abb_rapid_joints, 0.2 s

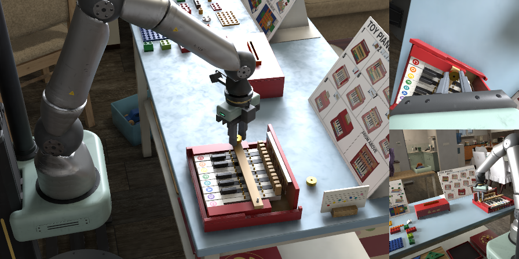R joints 16 16 13 115 -5 49 60, 481 -32 72, 1 -1 -100, 86 51 1, 23. Torso joints 355. Base. Camera 122 -1170 1059, 17 76 -63, 98 -22 -1
MoveAbsJ [15.6,16.3,13.4,114.5,-5.5,48.8,60.0], vmax, fine, tool0;
g_MoveTo 23.1;
Set_torso [355.3];
Set_base [0.0,0.0,0.0];

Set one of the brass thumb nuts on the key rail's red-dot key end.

MoveAbsJ [10.6,15.9,7.8,114.9,-3.3,48.6,87.2], vmax, fine, tool0;
g_MoveTo 0.0;
Set_base [0.0,0.2,0.0];
